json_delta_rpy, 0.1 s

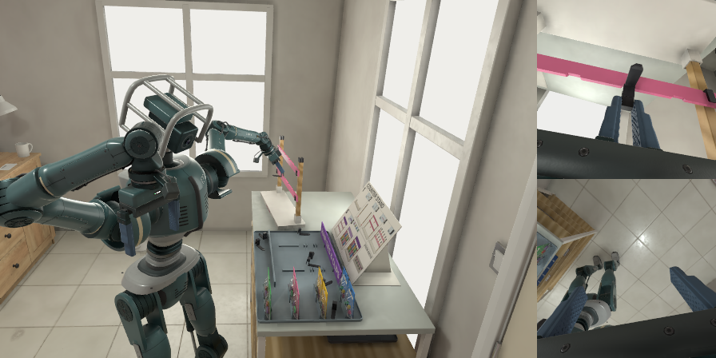R 333 -338 509, 1 0 -100, 0 -100 0, 110. L -10 824 214, 39 38 -84, -70 72 0, 15. Base. Camera 886 -804 933, -47 79 -38, 85 52 3

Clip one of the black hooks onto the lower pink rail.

{"left": {"position": {"x": 1.5, "y": 1.8, "z": -3.8}, "grip": 0.00}}
